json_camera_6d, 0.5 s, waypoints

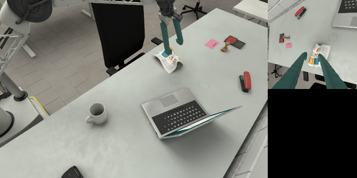R 269 -288 1039, 34 32 89, -75 67 4, 70. Camera 1535, 4 -61 -79
{"arm": {"position": [0.269, -0.288, 1.039], "rotation": [0.575, 0.675, -0.463, -0.745, 0.665, 0.045], "gripper": 0.070}}

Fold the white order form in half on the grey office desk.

{"arm": {"position": [0.289, -0.266, 1.106], "rotation": [0.512, 0.693, -0.508, -0.832, 0.548, -0.090], "gripper": 0.080}}
